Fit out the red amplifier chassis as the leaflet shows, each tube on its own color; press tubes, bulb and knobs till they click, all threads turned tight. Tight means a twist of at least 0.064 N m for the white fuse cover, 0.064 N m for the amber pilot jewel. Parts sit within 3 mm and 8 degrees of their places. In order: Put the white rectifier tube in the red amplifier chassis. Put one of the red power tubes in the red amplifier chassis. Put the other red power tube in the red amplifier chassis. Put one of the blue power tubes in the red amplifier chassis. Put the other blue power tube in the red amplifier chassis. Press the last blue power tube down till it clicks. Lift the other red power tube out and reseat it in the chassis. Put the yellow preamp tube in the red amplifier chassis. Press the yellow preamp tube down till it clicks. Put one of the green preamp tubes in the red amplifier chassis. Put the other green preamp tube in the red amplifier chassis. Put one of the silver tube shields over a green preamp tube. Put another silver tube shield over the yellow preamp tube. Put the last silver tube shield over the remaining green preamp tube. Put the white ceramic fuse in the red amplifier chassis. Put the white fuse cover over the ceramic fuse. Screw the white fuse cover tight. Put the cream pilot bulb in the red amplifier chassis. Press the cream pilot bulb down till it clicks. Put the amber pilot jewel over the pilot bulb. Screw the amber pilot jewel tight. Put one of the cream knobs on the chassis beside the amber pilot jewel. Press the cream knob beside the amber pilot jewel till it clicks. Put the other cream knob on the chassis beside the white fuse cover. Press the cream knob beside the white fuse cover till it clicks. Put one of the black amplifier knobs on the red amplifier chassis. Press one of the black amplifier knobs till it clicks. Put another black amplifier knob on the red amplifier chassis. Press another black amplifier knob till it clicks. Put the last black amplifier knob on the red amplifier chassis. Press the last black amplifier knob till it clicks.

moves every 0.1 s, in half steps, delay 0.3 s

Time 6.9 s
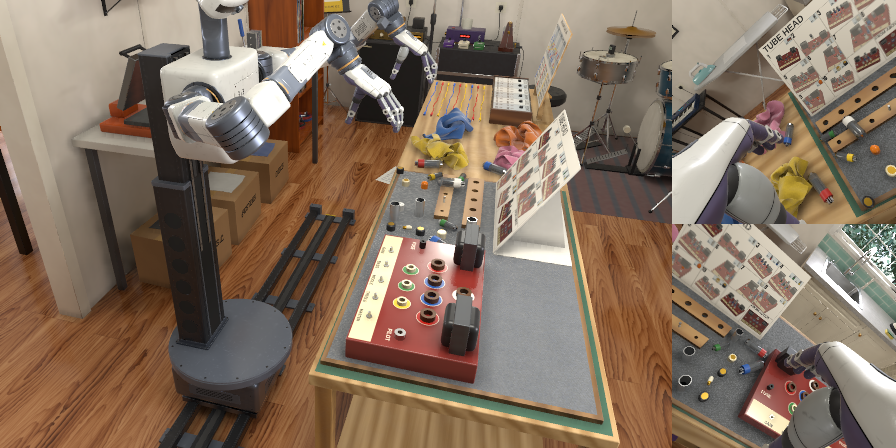C531 R524608555500600500597500474096t515488623i521606624m504606625r487607622l472604602e454592500 L560611665500600500403500526096t515512623i521394624m504394625r487393622l472396602e505608734

hold
B500500497
B500498488
B500497475
B500495462
B500493451
B501492441
B501491434
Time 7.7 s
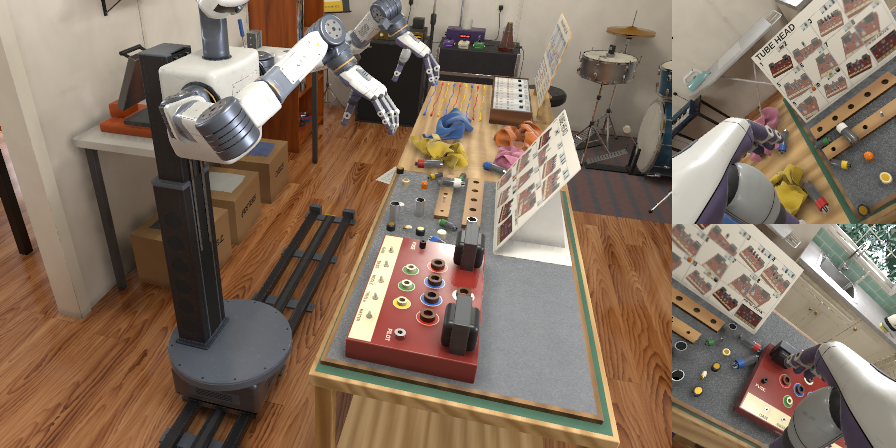C531 R518608547500600500595500468096t515488623i521606624m504606625r487607622l472604602e445592496 L562611654500600500405500532096t515512623i521394624m504394625r487393622l472396602e511608726

B501490428
B502490424
B503490423
B503490422
B503490425
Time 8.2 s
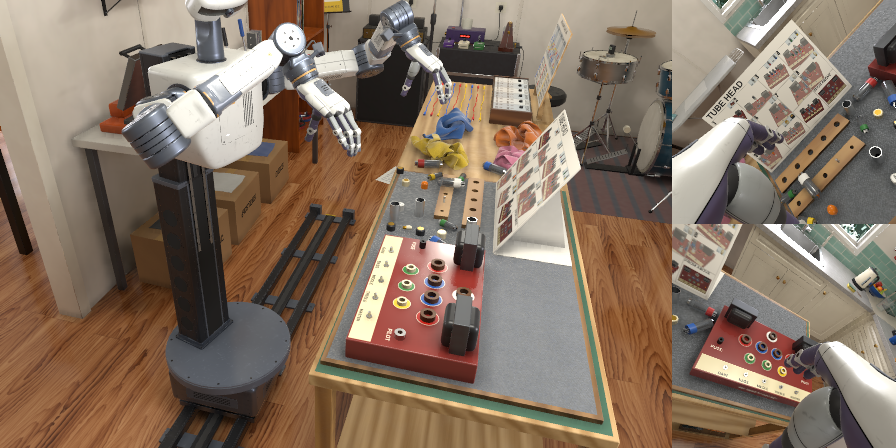C531 R497608520500600500585500448096t515488623i521606624m504606625r487607622l472604602e417592488 L563611615500600500415500552096t515512623i521394624m504394625r487393622l472396602e527608700

B504491429
B504493436
B504494445
B503495456
B502496467
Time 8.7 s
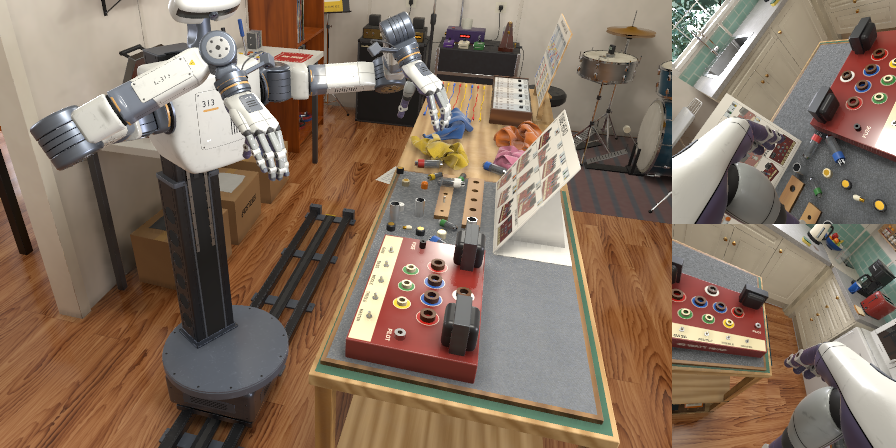C531 R463608494500600500568500426096t515488623i521606624m504606625r487607622l472604602e377592485 L552611567500600500432500574096t515512623i521394624m504394625r487393622l472396602e542608659

B502498479
hold
hold
hold
hold
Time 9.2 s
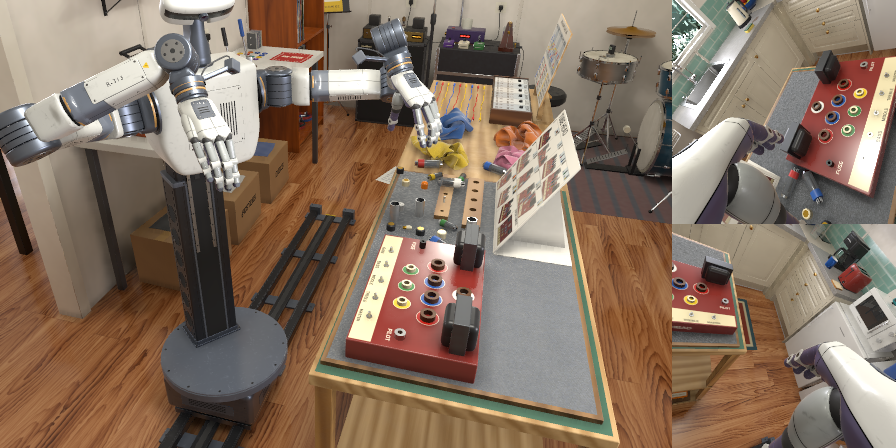C531 R445608485500600500558500418096t515488623i521606624m504606625r487607622l472604602e357592488 L543611546500600500442500582096t515512623i521394624m504394625r487393622l472396602e545608635

hold
hold
hold
hold
hold
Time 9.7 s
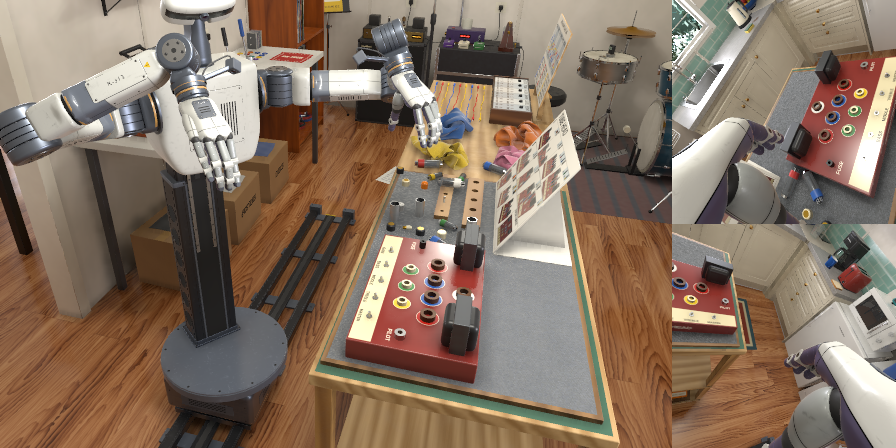C531 R446608486500600500558500418096t515488623i521606624m504606625r487607622l472604602e357592488 L544611546500600500442500582096t515512623i521394624m504394625r487393622l472396602e545608635

hold
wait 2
Li499500500m500507500r500502500
Li497500500m500533494r500520501l501508504
Li495500500m501555473r501551487l503537506
Lm502549457r502561457l507560486
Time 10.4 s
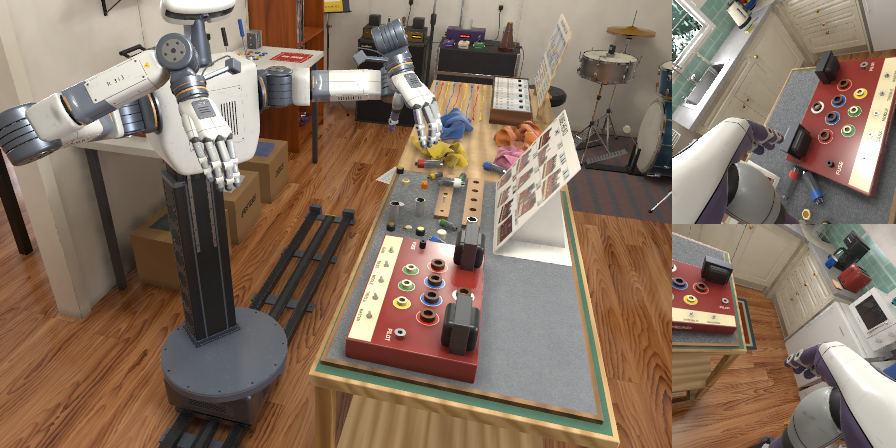C531 R446608486500600500558500418096t515488623i521606624m504606625r487607622l472604602e357592488 L544611546500600500442500582096t515512623i521394624m504394625r487393622l472396602e545608634

Li497500500m502525462r502539448l506551460
Lm501507480r502513465l507523456
Lm500502493r501501486l501503473
Lm500500495r500500495l500500490
L501498503t500495501i500509501l500500496
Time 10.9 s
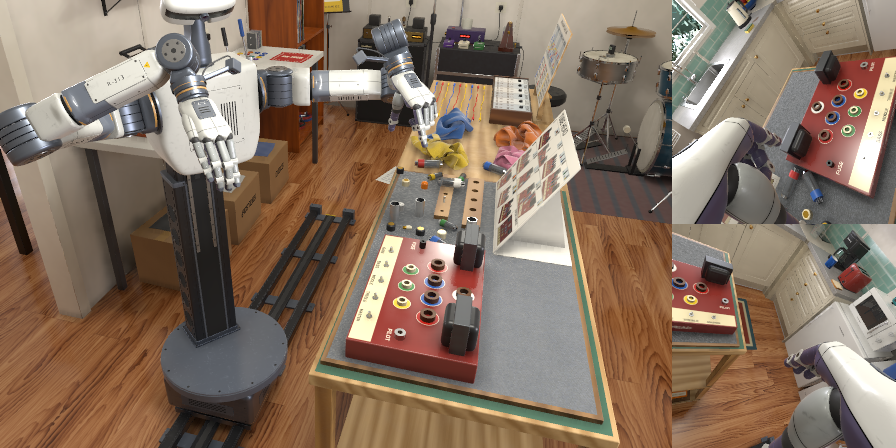C531 R446608486500600500558500418096t515488623i521606624m504606625r487607622l472604602e357592488 L544611546500600500442500582072t515512623i516396624m506455584r489459581l479458588e545608634

L508492518501508496500t500488501i500516501
L521486537501516490500t500485501i500515501
L537486564503522484500t500487500i500513500
L548492587504526482500t500488500i500513500
L552502597504528482500t500487500i500512500
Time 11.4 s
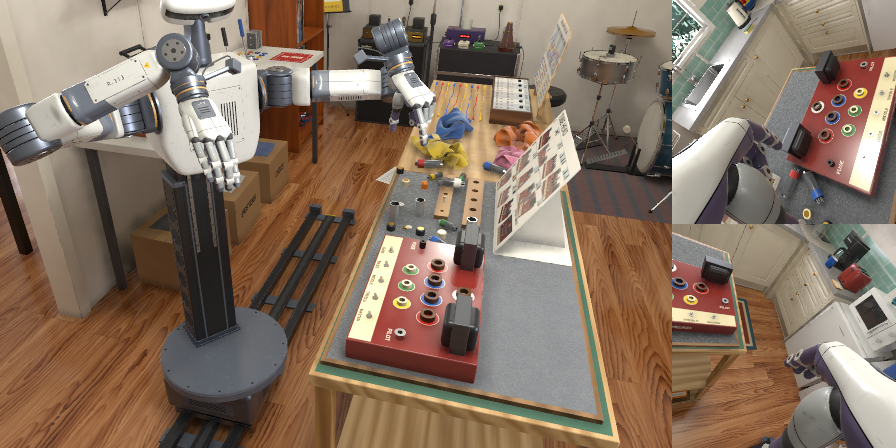C531 R446608485500600500558500418096t515488623i521606624m504606625r487607622l472604602e357592488 L545610548502600501445500584056t515503624i515408625m506456575r490460566l479461560e545608638

L556508600504528482500t500488500i500505500
L556516600503526484500t499500500
L554522598503526484500t500491499i501512498m500500498r500500498l500500499
L554530598503526484500t500498500i500502500m500501500r500499500l500499500
L553536595503524484500t501499500i500500501m500500501
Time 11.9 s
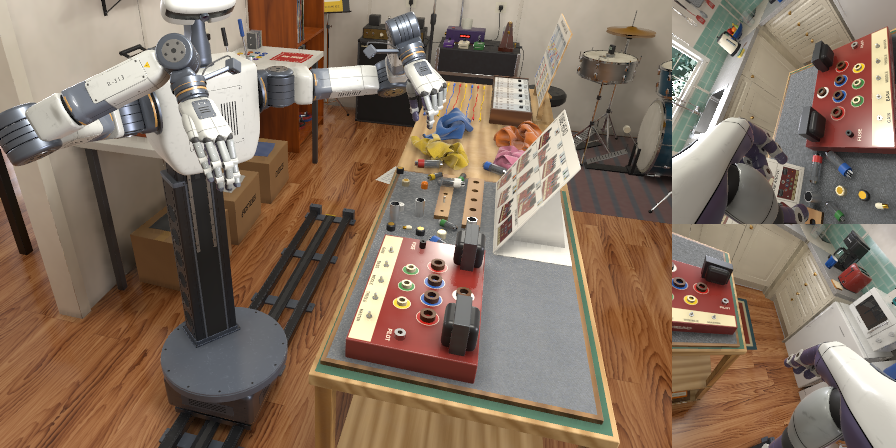C531 R446608486500600500558500418096t515488623i521606624m504606625r487607622l472604602e357592488 L557610568516599502464504593030t515485624i515424625m506456574r490460566l479461560e542609657

L552544593503524484500t500500501i499496501m500500501r500500501
L551550590503524484500t500499500e435484587
L548558587501522485500l500501500e435486576
L545566582501522485500e442490560
L542574579503520486500e448494550
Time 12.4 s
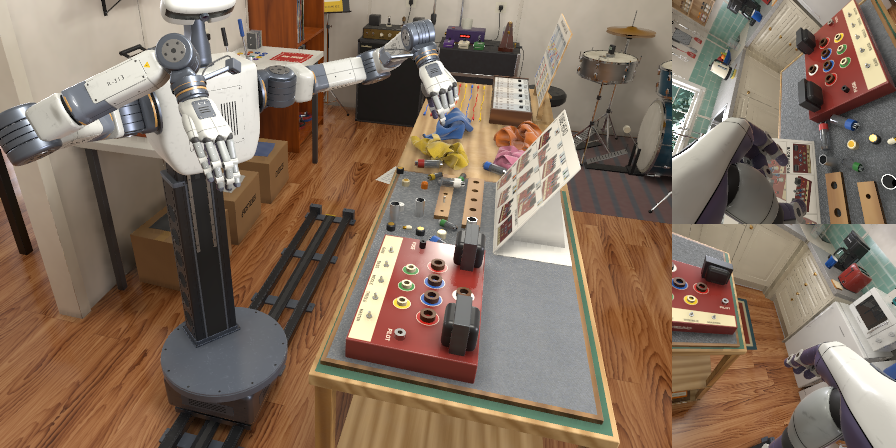C531 R446608486500600500558500418096t515488623i521606624m504606625r487607622l472604602e357592488 L571618592530596500485505599026t515482625i515426626m506457574r490459566l479460560e529608685

L540582572503520486500
L537590564504518489500
L532596558504518489500
L527602550503516491500
L521606542501514490500
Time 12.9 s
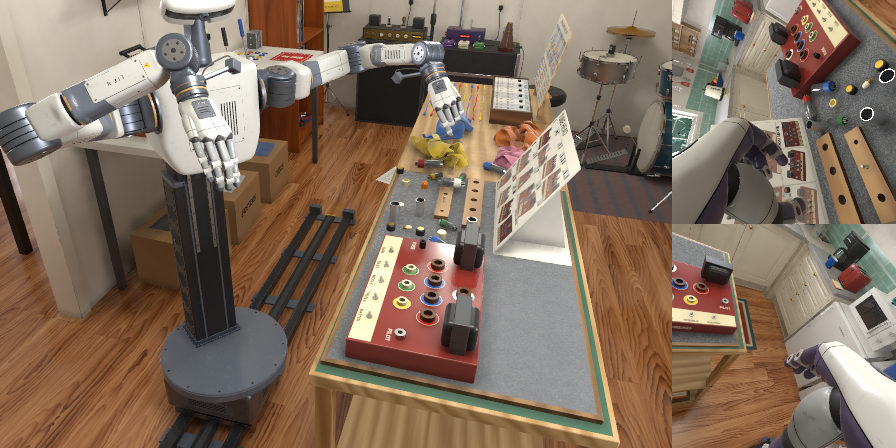C531 R446608486500600500558500418096t515488623i521606624m504606625r487607622l472604602e357592488 L582634612541591495505504600024t515481624i515426626m506457574r490460566l478461560e515606700

L516604531501510492500
L513596522500508494500
L508580513501506496500
L504562508501506496500
L501534504
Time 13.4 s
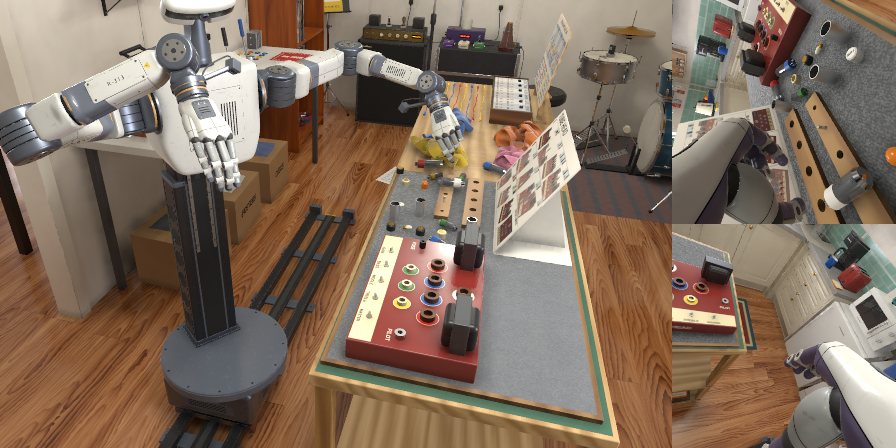C531 R446608486500600500558500418096t515488623i521606624m504606625r487607622l472604602e357592488 L589662624547587490518501598024t515481624i515426626m506457574r490460566l478461560e512608703

L499512502
L500500500
hold
hold
L498516499
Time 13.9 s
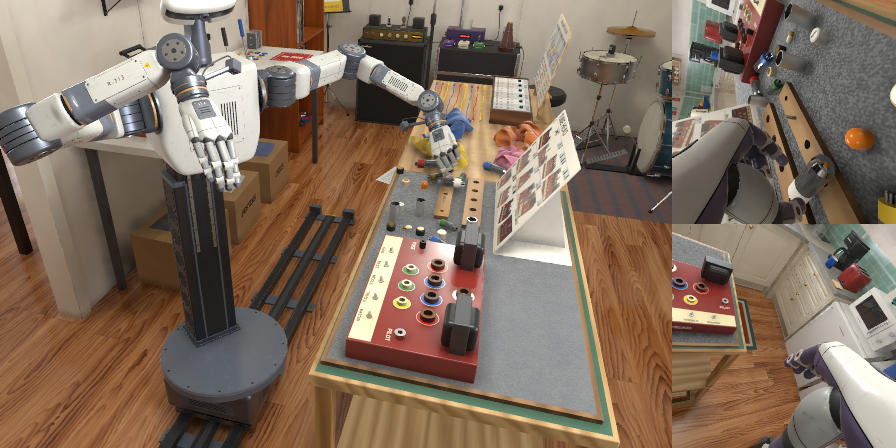C531 R446608486500600500558500418096t515488623i521606624m504606625r487607622l472604602e357592488 L590673626549587489521500598024t515481624i515426626m506457574r490460566l478461560e513609702

L494532500501502503500
L496540501
L498536499
L500522500
L500508500
hold
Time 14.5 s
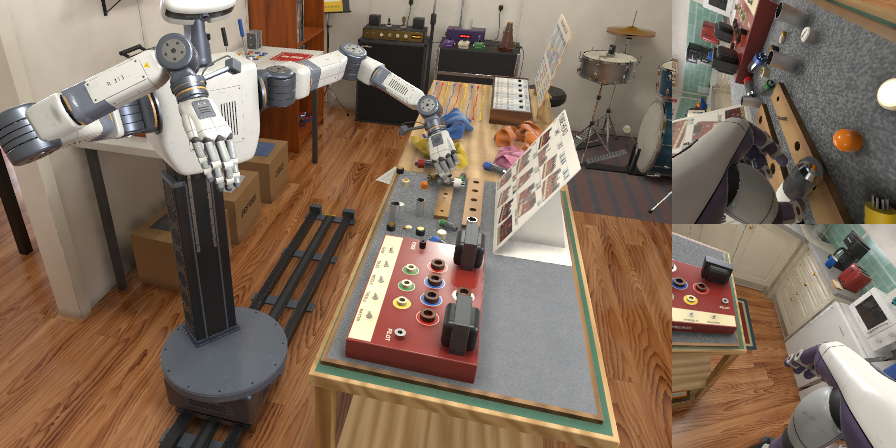C531 R446608486500600500558500418096t515488623i521606624m504606625r487607622l472604602e357592488 L590678626548587489522500598024t515481624i515426626m506456574r490460566l478461560e514610701

hold
Lt500495500i500506500
hold
Li500506500
Lt500496500i500506500
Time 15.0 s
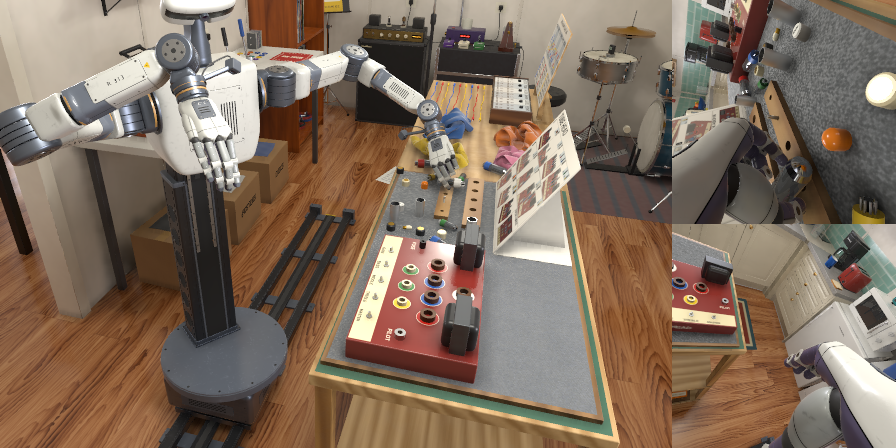C531 R446608486500600500558500418096t515488623i521606624m504606625r487607622l472604602e357592488 L590681626548587489522500598023t515479624i515427626m506457574r490460566l478461560e514610701

Lt500496500i500506500
Lt499500500i500502500
Lt500496499i501506498m500500499r500500499l501500499
Lt500491498i501510497m500500497r500500497l501499498
Lt501487497i501512497l501500497
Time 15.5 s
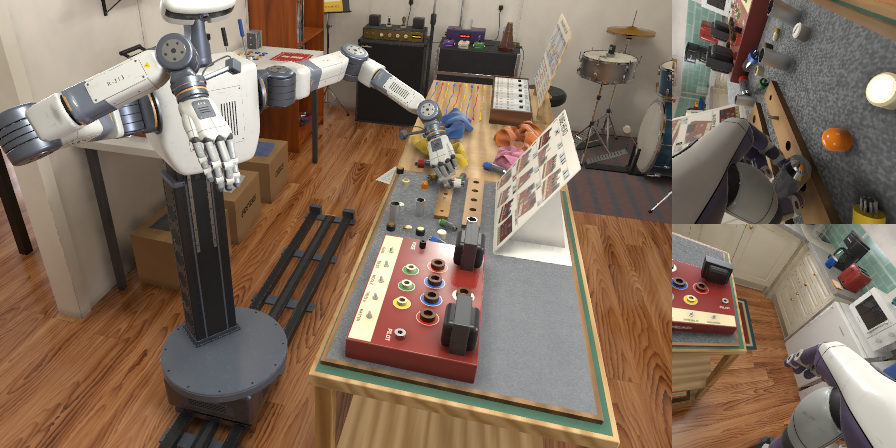C531 R446608486500600500558500418096t515488623i521606624m504606625r487607622l472604602e357592488 L590681626548587489522500598015t515475625i515434626m506457574r490460566l478461560e514610701

Lm500500497r500500497l501500497
L501486498t501487497m500500497r500500497
L499460496497496501500m500500497r500500497l500500497
L498432487492490506500i502512496m500500497r500500497
L497412473484482509500
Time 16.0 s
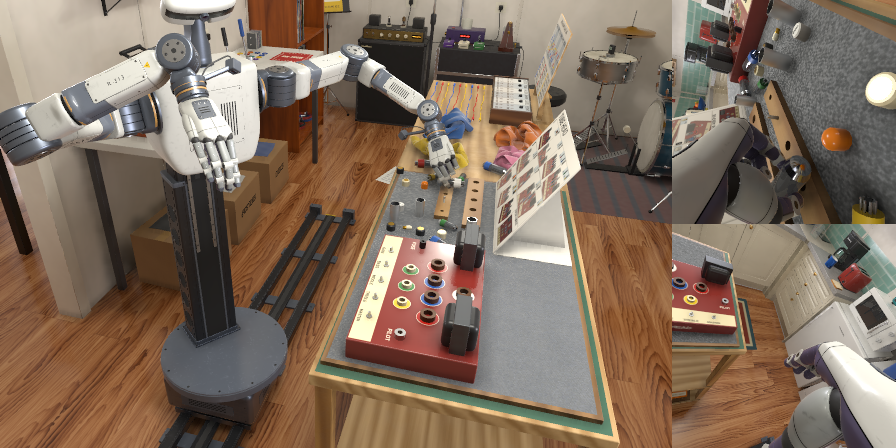C531 R446608486500600500558500418096t515488623i521606624m504606625r487607622l472604602e357592488 L590681626548587489522500598014t515475624i515435626m506456571r490460563l479461556e514610701

L495408456478478513500t501488497m500500497r500499497l500499498
L495416443476474515500
L494426434475472517500m500500497l500499498
L493438430475472517500r500499499l500499499
L491446425475472517500
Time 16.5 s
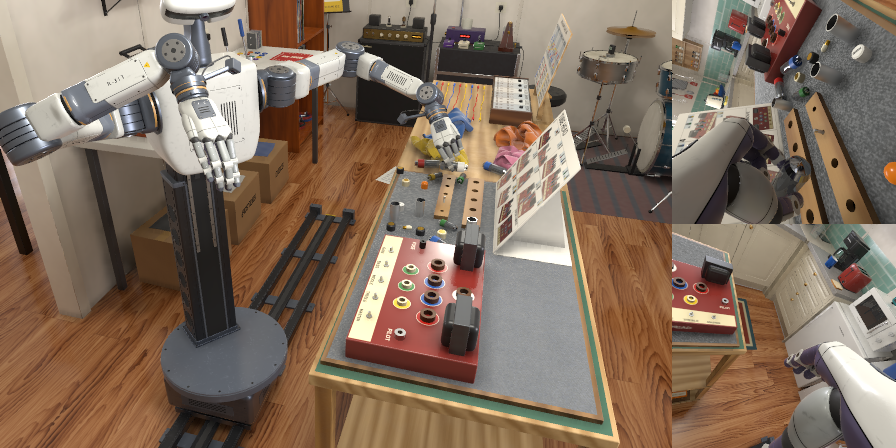C531 R446608486500600500558500418096t515488623i521606624m504606625r487607622l472604602e357592488 L589662619543589485509513599014t515475624i515435625m506456566r490460558l479460553e512608702

L490454422475474517500m500499499r499499499l500499499
L490458420475472517500e524498479
L491462418475472517500e528500474
L492466416475472517500r500498499
L488472413474472518500
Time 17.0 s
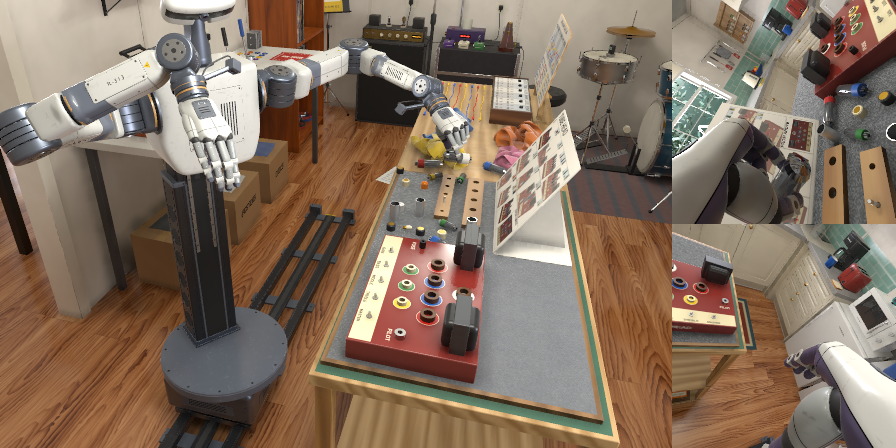C531 R446608486500600500558500418096t515488623i521606624m504606625r487607622l472604602e357592488 L586647599534590474479534592014t515475624i515435625m506455563r490458557l478459551e517605698

L488474413473472516500
L488478413473472516500
L490480414475472517500
L490482414475470517500
L490484414475470517500
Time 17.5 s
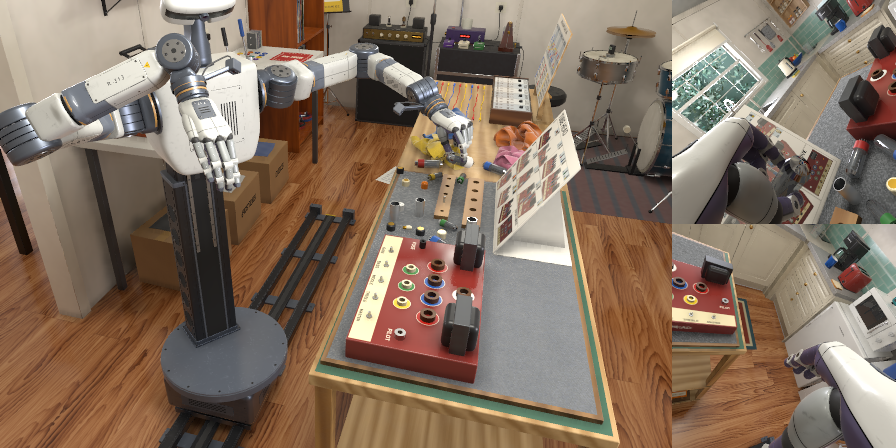C531 R446608486500600500558500418096t515488623i521606624m504606625r487607622l472604602e357592488 L584641579529588464456546577014t515475624i515435625m506455563r490457556l478458551e524606691

L489486411473472516500
L489486411473472516500
L488492413475472517500
L488494413476472515500
L488496413476472515500
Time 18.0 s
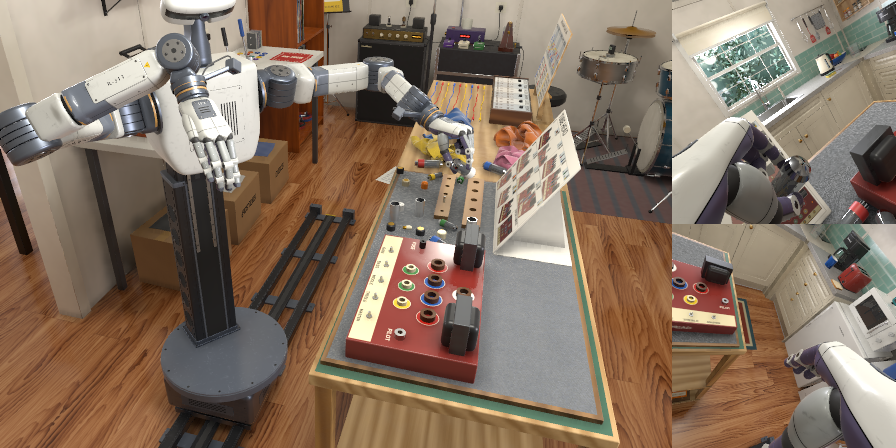C531 R446608486500600500558500418096t515488623i521606624m504606625r487607622l472604602e357592488 L581636554527582450430552549014t515475624i515435625m506455563r490457556l478458551e537614672

L489498411475470517500
L487502412475472517500e519528394
L487504412475472517500
L487504412475472517500
L488506413475472517500
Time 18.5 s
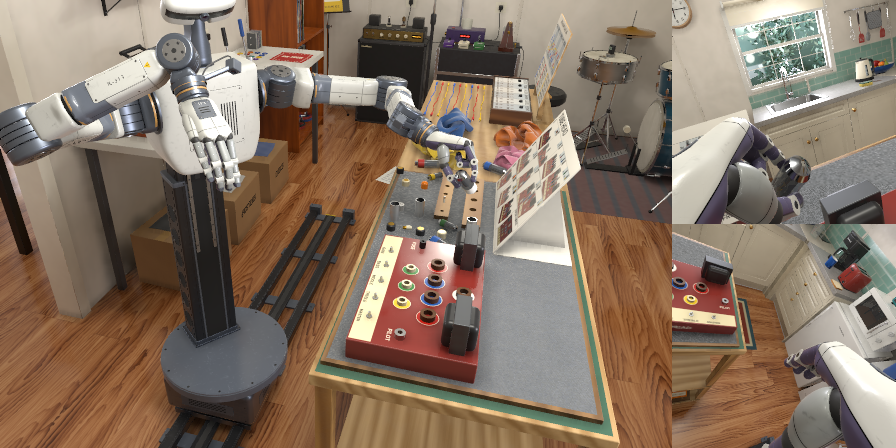C531 R446608486500600500558500418096t515488623i521606624m504606625r487607622l472604602e357592488 L578635534529576441416549522014t515475624i515435625m506455563r490457556l478458551e543621653

L488508415476472515500
L487512417478472515500e482526390
L487514417478472515500e475522391
L488516419476472515500e468520393
L488520421475472517500e460520397
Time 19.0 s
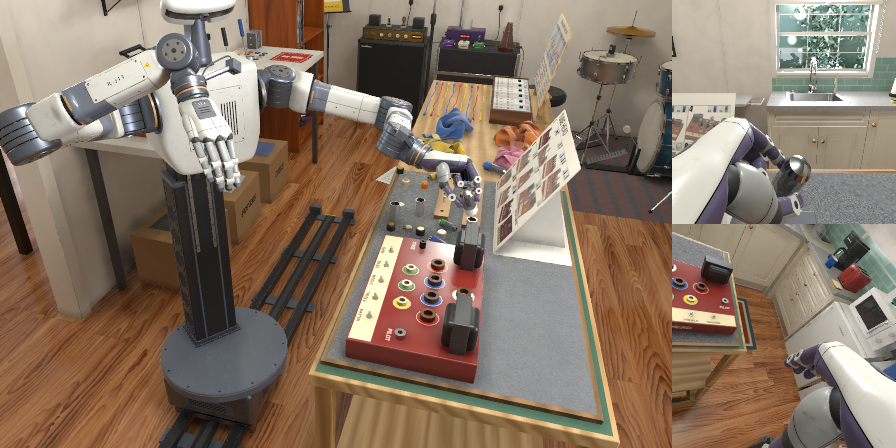C531 R446608486500600500558500418096t515488623i521606624m504606625r487607622l472604602e357592488 L575637509534566433407536488014t515475624i515435625m506455563r490457556l478458551e542630621

L489522424475472517500e455518401
L488526426475472517500e448514403
L488532432476472515500e445512410
L489538441476472515500
L493548455478476513500
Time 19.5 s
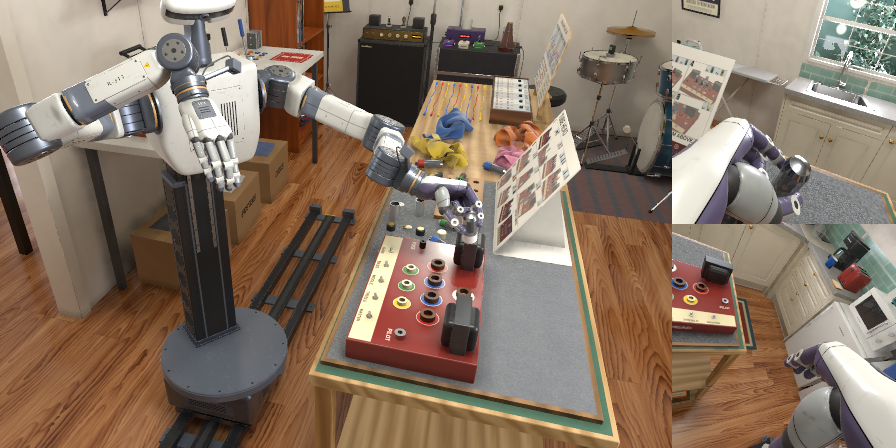C531 R446608486500600500558500418096t515488623i521606624m504606625r487607622l472604602e357592488 L573641491541557429409519463014t515475624i515435625m506455563r490457556l478458551e535634600

L495560473483482511500
L498566489492490506500
L499560497
L500540500
L500520500500500500500
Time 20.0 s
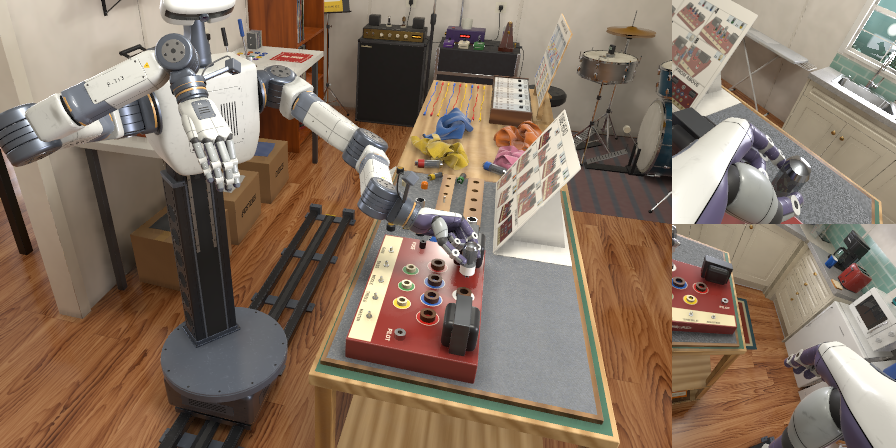C531 R446608485500600500558500418096t515488623i521606624m504606625r487607622l472604602e357592488 L571653479549550429418501443014t515475624i515435625m506455563r490457556l478458551e522637581

L500504500
Lt502488497i501511497
hold
hold
L501500503501500503500
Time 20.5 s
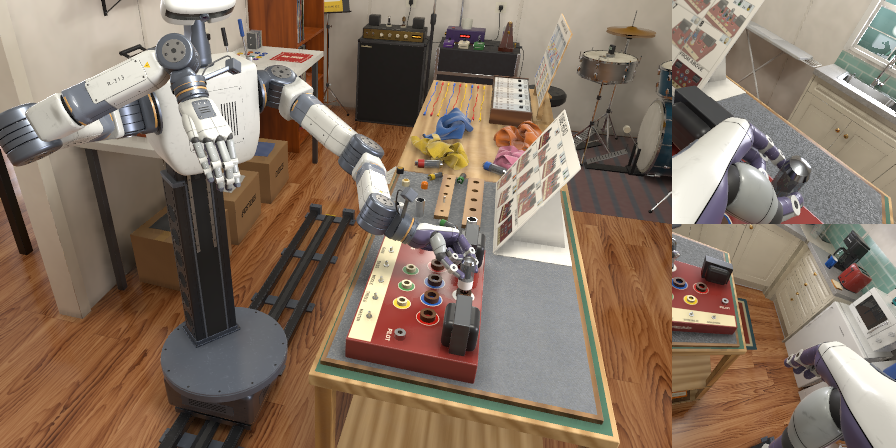C531 R446608486500600500558500418096t515488623i521606624m504606625r487607622l472604602e357592488 L571660479550549429418500443014t515475624i515435625m506455563r490457556l478458551e519641580

L503500503
hold
L502502501
hold
L500504500
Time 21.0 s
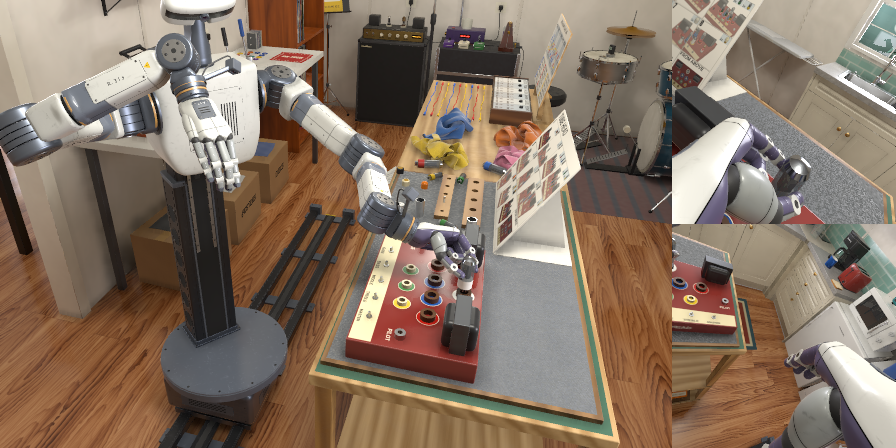C531 R446608486500600500558500418096t515488623i521606624m504606625r487607622l472604602e357592488 L571660480549550429418500443014t516474624i515435625m506455563r490457556l478458551e519641581

L498504499
L500504500
L500504500
L500504500
L500504500
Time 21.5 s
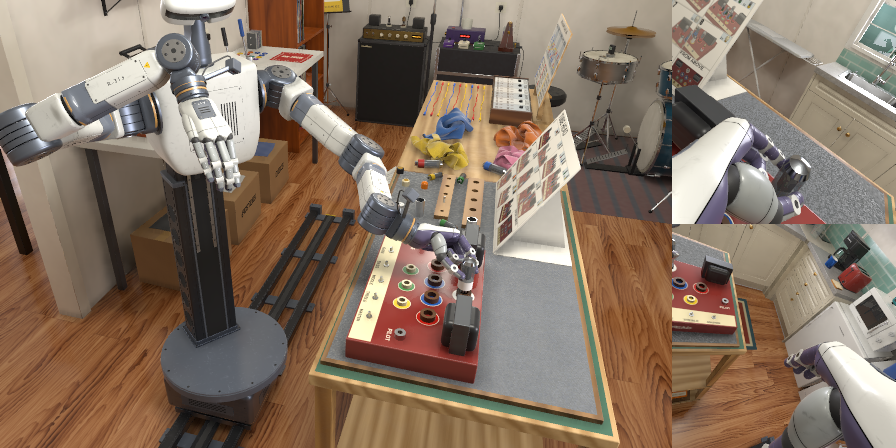C531 R446608486500600500558500418096t515488623i521606624m504606625r487607622l472604602e357592488 L571661480549550429418500443014t516474624i515435625m506455563r490457556l478458551e519641581

L500504500
L500508500
L498510499
L498512499
L500512500e500498500
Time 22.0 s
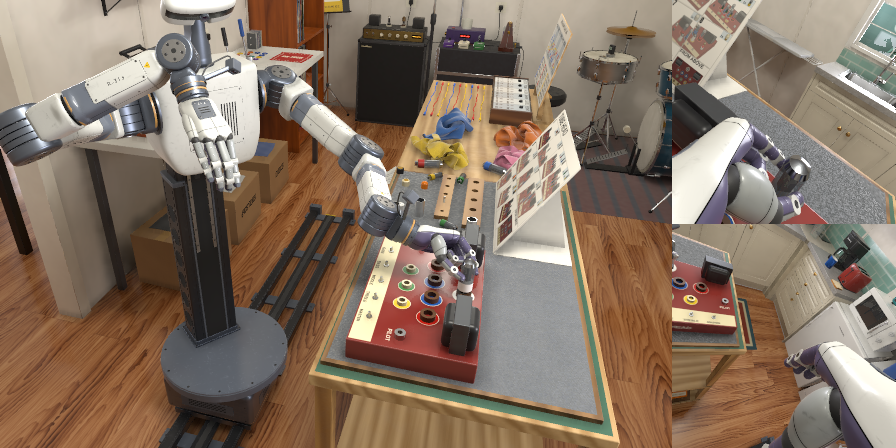C531 R446608486500600500558500418096t515488623i521606624m504606625r487607622l472604602e357592488 L571662480549550429418500443014t516474624i515435625m506455563r490457556l478458551e519642581

hold
hold
hold
L500500500
L500500500
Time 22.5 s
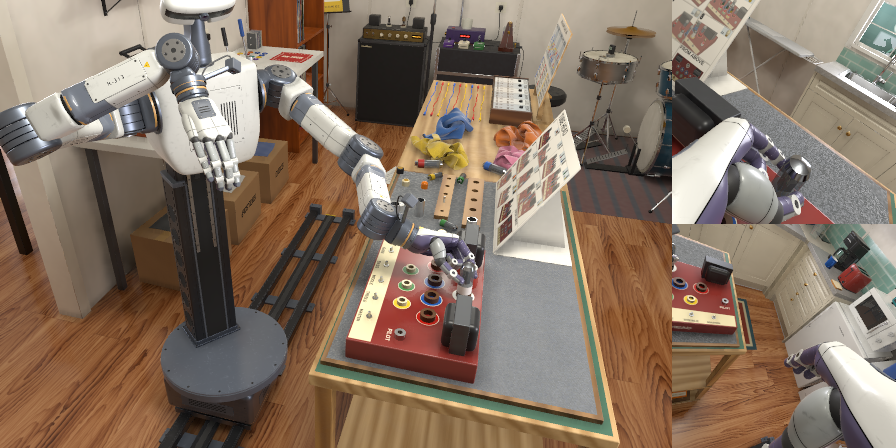C531 R446608486500600500558500418096t515488623i521606624m504606625r487607622l472604602e357592488 L571663480549550429418500443014t516474624i515435625m506455563r490457556l478458551e519642581

hold
hold
hold
hold
L500502500t500483495i502516495r500500501l500500501
L500506500t502470490i505528489m500500501r500501501l501500501
